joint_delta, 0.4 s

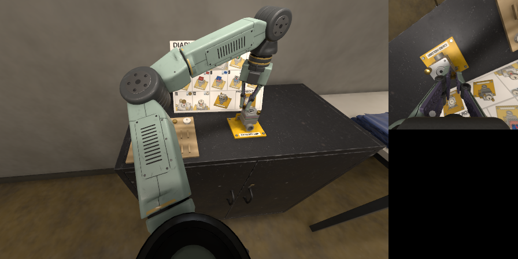R joints -24 110 72 90 70 108 -46, 684 -202 111, 0 1 -100, 44 90 1, 10. Torso joints 590. Camera 237 -1 422, 71 -1 -71, -2 -100 0

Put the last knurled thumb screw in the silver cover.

R502495499499503502991490 T501
